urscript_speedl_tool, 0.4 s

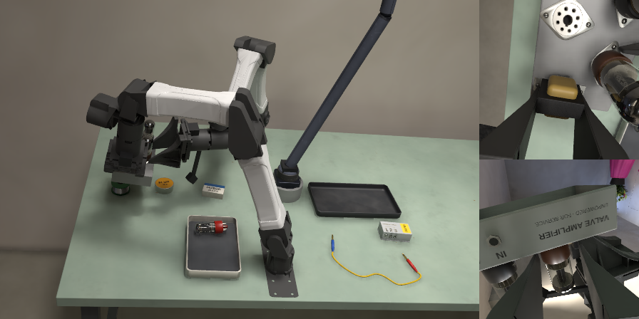R -140 770 1141, -95 -2 -30, 29 21 -93, 46. L -195 772 1099, -12 97 20, 99 11 7, 42. Camera 931, 6 55 83, 99 -11 0

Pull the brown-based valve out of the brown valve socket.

speedl(in_tool([0.012, -0.010, 0.026, -0.02, 0.01, -0.02]), a=5) # right
rq_move(99) # right
speedl(in_tool([0.000, 0.000, 0.000, 0.00, 0.00, 0.00]), a=5) # left
rq_move(147) # left
